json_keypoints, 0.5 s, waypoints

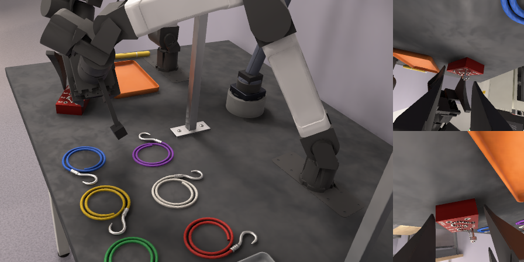R 351 -242 784, 33 48 -81, -82 58 0, 75. L 383 -71 837, -16 -74 -65, 98 -16 -5, 45. Camera 655 660 1274, -51 -67 -55, -83 56 9
{"right": {"points": [311.2, -299.1, 881.5, 390.0, -269.4, 783.7, 312.4, -214.7, 783.9]}, "left": {"points": [402.1, 18.0, 914.5, 414.9, -76.5, 834.7, 350.9, -65.8, 838.3]}}

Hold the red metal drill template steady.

{"right": {"points": [313.5, -297.2, 874.3, 393.6, -267.7, 777.6, 315.9, -212.9, 776.6]}, "left": {"points": [402.2, 17.8, 914.7, 415.0, -76.6, 834.9, 351.0, -66.0, 838.5]}}
